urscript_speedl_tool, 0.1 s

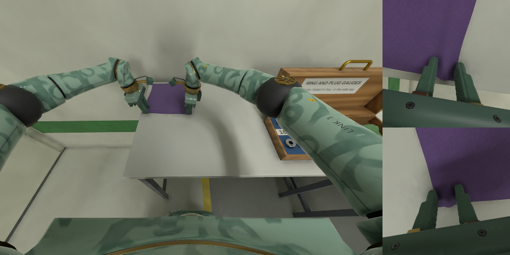R -16 464 442, -15 99 0, 2 0 100, 26. L -223 464 448, 22 98 -1, -3 0 -100, 26. Base. Head 0 54. Camera 479, 0 81 58, 100 0 0

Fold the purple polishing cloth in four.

speedl(in_tool([0.000, 0.000, 0.000, 0.00, 0.00, 0.00]), a=5) # right
rq_move(194) # right
speedl(in_tool([0.001, 0.007, 0.001, 0.05, 0.00, 0.01]), a=5) # left
rq_move(197) # left
set_base([0.000, 0.000, 0.00])
set_head([0.00, 0.00])
